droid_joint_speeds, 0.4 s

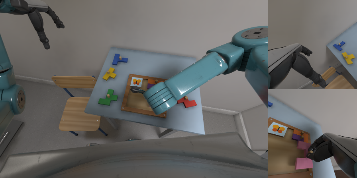R joints 85 25 -112 135 49 -114 159, 338 -146 73, 1 1 -100, 70 -72 0, 6, tips 15 36 125, 21 58 126, 4 56 126. L joints 57 25 -11 112 36 -115 16, 530 249 283, 0 0 -100, -99 17 0, 96, tips 15 12 123, 21 -106 124, 4 -106 125. Torso joints 302. Camera 135 -6 540, 48 -4 -87, -9 -100 0

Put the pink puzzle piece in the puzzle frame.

[-0.01, -0.07, -0.16, -0.06, -0.03, 0.09, 0.15, 1.00, 0.000, 0.000, 0.000, 0.000, 0.000, 0.000, 0.000, 0.000, 0.000, -0.01, 0.00, 0.00, 0.00, 0.00, 0.00, 0.00, 0.00, 0.000, 0.000, 0.000, 0.000, 0.000, 0.000, 0.000, 0.000, 0.000, 0.001]
